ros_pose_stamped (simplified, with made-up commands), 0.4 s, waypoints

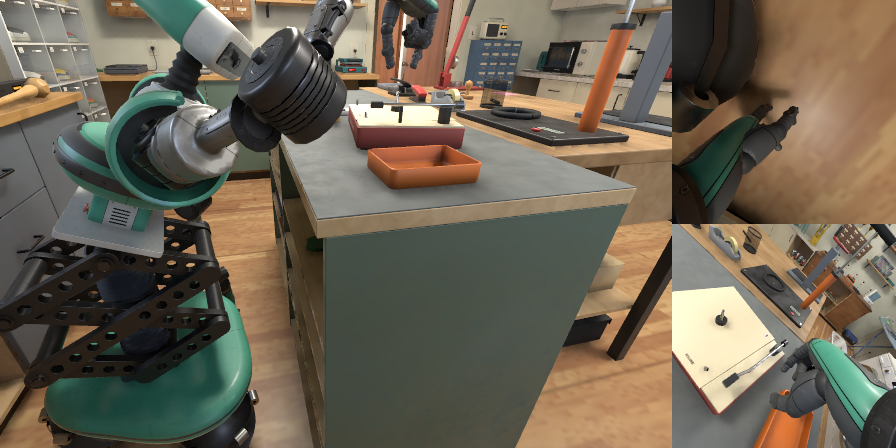R 564 -255 1036, -1 1 -100, 100 -2 -1, 22, tips 15 21 125, 15 72 126, 7 44 74, -10 40 66, -21 39 59. L 220 374 75, 39 69 -62, 31 53 79, 6, tips 69 -87 86, 27 -144 96, 4 -74 125, -18 -147 95, -33 -81 109. Base. Camera 163 -838 1057, 37 80 -47, 91 -41 1
right_pose: {position: {x: 0.5636, y: -0.2555, z: 1.0362}, orientation: {x: -0.714, y: -0.700, z: -0.003, w: 0.007}}
right_gripper: {position: 0.0217}
right_thumb: {thumb_x: 0.0147, thumb_y: 0.0215, thumb_z: 0.1247}
right_index: {index_x: 0.0151, index_y: 0.0725, index_z: 0.1260}
right_middle: {middle_x: 0.0066, middle_y: 0.0439, middle_z: 0.0745}
right_ring: {ring_x: -0.0100, ring_y: 0.0398, ring_z: 0.0657}
right_little: {little_x: -0.0212, little_y: 0.0393, little_z: 0.0594}
left_pose: {position: {x: 0.2198, y: 0.3741, z: 0.0749}, orientation: {x: 0.234, y: 0.868, z: 0.424, w: 0.109}}
left_gripper: {position: 0.0065}
left_thumb: {thumb_x: 0.0689, thumb_y: -0.0873, thumb_z: 0.0860}
left_index: {index_x: 0.0269, index_y: -0.1437, index_z: 0.0963}
left_middle: {middle_x: 0.0038, middle_y: -0.0737, middle_z: 0.1252}
left_ring: {ring_x: -0.0175, ring_y: -0.1469, ring_z: 0.0954}
left_little: {little_x: -0.0328, little_y: -0.0814, little_z: 0.1090}
base: {forward: 0.0000, left: 0.0000, turn_left: 0.000}

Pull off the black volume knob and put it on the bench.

right_pose: {position: {x: 0.5635, y: -0.2554, z: 1.0365}, orientation: {x: -0.714, y: -0.700, z: -0.003, w: 0.007}}
right_gripper: {position: 0.0212}
right_thumb: {thumb_x: 0.0148, thumb_y: 0.0215, thumb_z: 0.1247}
right_index: {index_x: 0.0150, index_y: 0.0726, index_z: 0.1259}
right_ring: {ring_x: -0.0100, ring_y: 0.0398, ring_z: 0.0658}
right_little: {little_x: -0.0207, little_y: 0.0394, little_z: 0.0594}
left_pose: {position: {x: 0.2190, y: 0.3732, z: 0.0887}, orientation: {x: 0.234, y: 0.868, z: 0.424, w: 0.109}}
left_gripper: {position: 0.0069}
left_thumb: {thumb_x: 0.0688, thumb_y: -0.0872, thumb_z: 0.0861}
left_index: {index_x: 0.0269, index_y: -0.1438, index_z: 0.0962}
left_middle: {middle_x: 0.0037, middle_y: -0.0740, middle_z: 0.1258}
left_ring: {ring_x: -0.0176, ring_y: -0.1481, ring_z: 0.0937}
